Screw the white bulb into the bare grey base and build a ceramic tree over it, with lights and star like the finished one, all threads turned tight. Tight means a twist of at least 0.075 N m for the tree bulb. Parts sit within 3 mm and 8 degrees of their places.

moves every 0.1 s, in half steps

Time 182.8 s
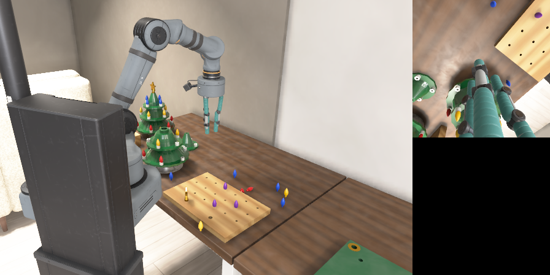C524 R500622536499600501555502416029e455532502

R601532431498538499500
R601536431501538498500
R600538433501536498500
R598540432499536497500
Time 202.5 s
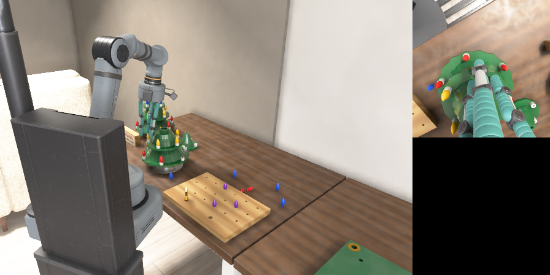C524 R437629545484599494417490555029e424545497

R527440532503488499500
R541450551503482497500
R556474571503476497500
R567502585503472497500
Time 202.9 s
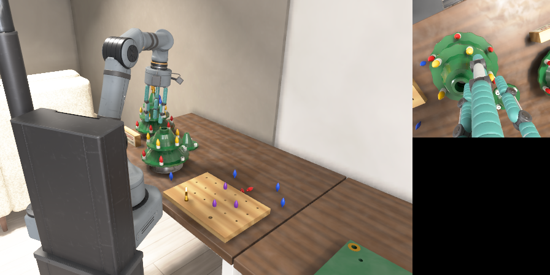C524 R444618553487599494412491546046e431547506

R574526590504470495500
R574544590504468495500
R569556586504470495500
R565564580506472496500
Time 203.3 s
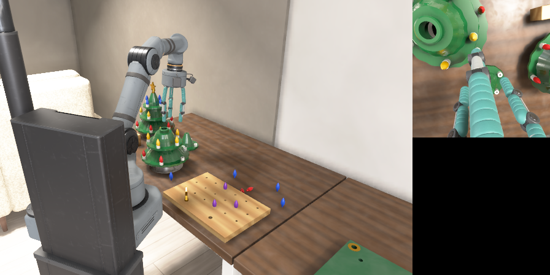C524 R461626574492599493403494522064e445558525

R555564568506476496500
R543562555506482496500
R531558538506488496500
R518550523503492497500
